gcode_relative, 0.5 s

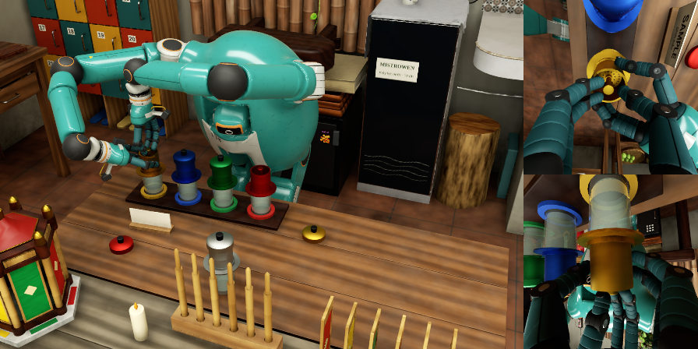R 366 -141 888, -80 29 -52, -34 -94 -1, 48, tips 0 -33 145, 12 33 146, -12 32 147. L 365 -139 929, 1 -2 -100, 98 17 1, 18, tips 0 18 145, 12 -17 147, -12 -17 147. Base. Camera 1423 823 1723, -74 -41 -54, -47 88 -2

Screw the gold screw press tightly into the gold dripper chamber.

T1 G91 G1 X0.0 Y0.0 Z0.0 A0.0 B0.0 C0.0 S33.9
T1 M100 (middle) 0.0 -1.7 -1.1
T2 G91 G1 X0.0 Y0.1 Z-1.4 A0.3 B0.2 C0.4 S8.7
T2 M100 (thumb) 0.0 -4.3 -0.1
T2 M100 (index) 0.0 5.9 -1.0
T2 M100 (middle) 0.0 5.3 0.3
